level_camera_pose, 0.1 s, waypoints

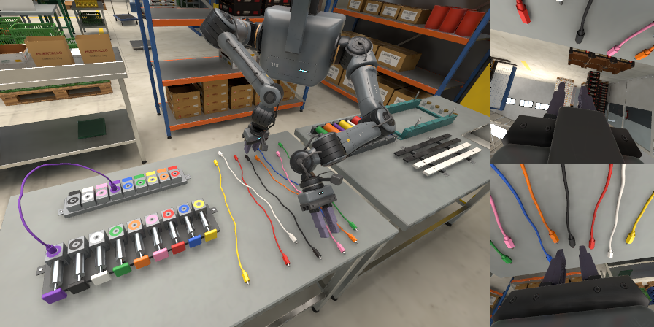R 66 603 803, -13 95 30, -89 2 -45, 28. L 277 554 372, 35 58 -74, 90 3 44, 28. Base. Camera 678, 5 65 76, 100 -7 0
R516651451487595530411502455028 L569639343535558426590503544028 B500500500

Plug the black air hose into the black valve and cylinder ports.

R517653451485594530410500456028 L568645344534557426590501543028
